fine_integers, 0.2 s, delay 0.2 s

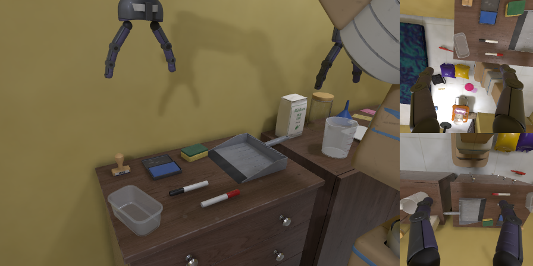R 305 -44 1172, 0 0 -100, 0 100 0, 126, tips 0 -74 146, 0 74 147. L 451 428 1217, 8 4 -100, 13 -99 -3, 126, tips 0 75 146, 0 -74 147. Camera -125 592 1333, 80 -43 -42, -47 -88 1
30538,-4428,117245,0,-31398,40,12610,0,-7439,14612,0,7363,14674,45120,42758,121699,-30981,-2070,-1323,12610,0,7453,14603,0,-7407,14654

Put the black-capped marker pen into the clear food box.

30500,-4453,117291,-2,-31406,27,12610,0,-7436,14613,0,7360,14675,51511,46637,113581,-30157,-4026,-3292,12610,0,7453,14603,0,-7407,14654
